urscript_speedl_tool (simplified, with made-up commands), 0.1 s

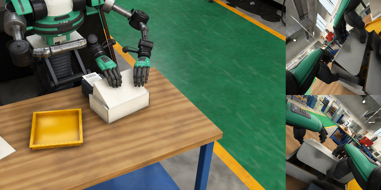R -113 997 1517, 19 95 -24, 58 -31 -75, 58, tips 14 10 125, 21 84 125, 4 84 125, -12 82 121, -28 84 109. L 1 1015 1538, 0 85 -53, 17 52 84, 50, tips 14 -17 123, 21 -82 125, 4 -83 125, -12 -83 122, -27 -85 109. Base. Camera 1973, 1 57 82, 100 -2 0

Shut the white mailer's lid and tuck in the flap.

right: speedl(in_tool([0.000, 0.000, 0.000, 0.00, 0.00, 0.00]), a=5)
right: rq_move(140)
right: set_thumb([0.000, -0.012, 0.000])
right: set_index([0.000, 0.000, 0.000])
right: set_middle([0.000, 0.000, 0.000])
right: set_ring([0.000, 0.000, 0.000])
right: set_little([0.000, 0.000, 0.000])
left: speedl(in_tool([0.000, 0.000, 0.000, 0.00, 0.00, 0.00]), a=5)
left: rq_move(83)
left: set_thumb([0.010, 0.013, 0.001])
left: set_index([0.000, 0.000, 0.000])
left: set_middle([0.000, 0.000, 0.000])
left: set_ring([0.000, 0.000, 0.000])
left: set_little([0.000, 0.000, 0.000])
set_base([0.000, 0.000, 0.00])
